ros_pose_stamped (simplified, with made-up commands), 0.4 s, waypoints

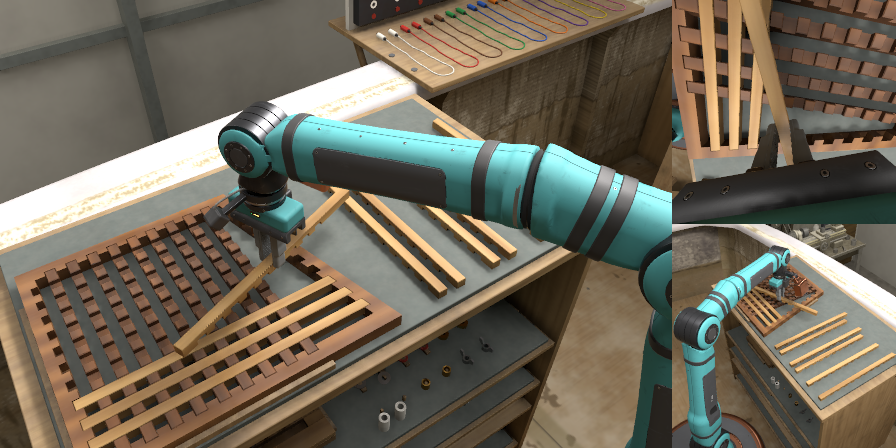R 545 455 95, 0 0 -100, 80 60 0, 17. Camera -143 564 788, 70 -22 -67, -32 -95 -2
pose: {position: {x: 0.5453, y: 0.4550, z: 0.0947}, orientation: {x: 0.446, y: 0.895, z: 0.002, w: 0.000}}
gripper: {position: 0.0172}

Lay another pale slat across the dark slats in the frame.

pose: {position: {x: 0.5058, y: 0.5629, z: 0.0877}, orientation: {x: 0.582, y: 0.813, z: 0.005, w: -0.008}}
gripper: {position: 0.0002}
